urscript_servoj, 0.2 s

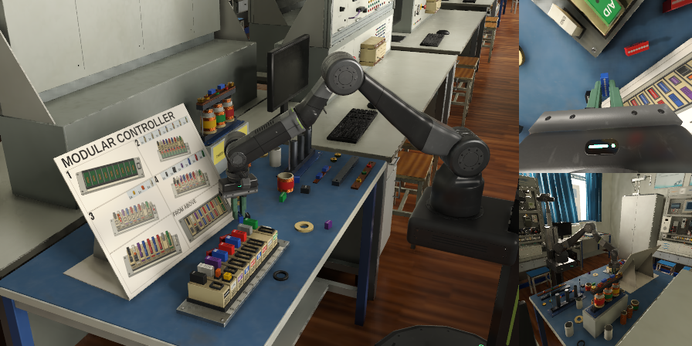R joints -30 63 57 0 59 -109, 654 268 55, 0 0 -100, 66 75 0, 13. Torso joints 488. Base. Camera -96 1613 886, 41 -81 -41, -89 -45 -1
servoj([-0.5243, 1.1042, 1.0012, -0.0008, 1.0331, -1.9009])
rq_move(226)
set_torso([0.488])
set_base([0.000, 0.000, 0.0000])

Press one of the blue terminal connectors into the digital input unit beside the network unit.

servoj([-0.5342, 1.0244, 0.9844, -0.0014, 1.1316, -1.7861])
rq_move(255)
set_base([0.000, 0.000, 0.0001])
